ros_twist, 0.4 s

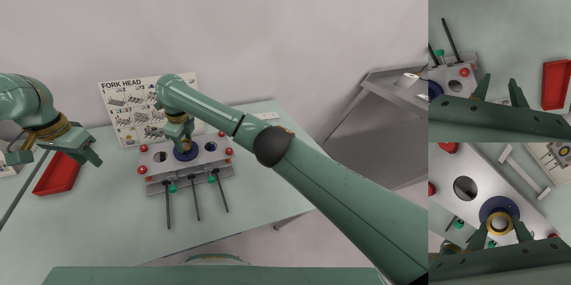R 480 111 151, 0 0 -100, 93 -36 0, 52. L 365 363 205, -1 0 -100, 15 99 0, 40. Base. Head 0 49. Camera 134 1 553, 66 0 -75, 0 -100 0

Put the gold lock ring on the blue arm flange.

right_twist: {linear: {x: 0.000, y: 0.001, z: -0.013}, angular: {x: 0.00, y: 0.00, z: 0.00}}
right_gripper: {position: 0.042}
left_twist: {linear: {x: 0.000, y: 0.000, z: 0.000}, angular: {x: 0.00, y: 0.00, z: 0.00}}
left_gripper: {position: 0.040}
cmd_vel: {linear: {x: 0.000, y: 0.000}, angular: {z: 0.000}}
head: {pan: 0.00, tilt: 0.00}
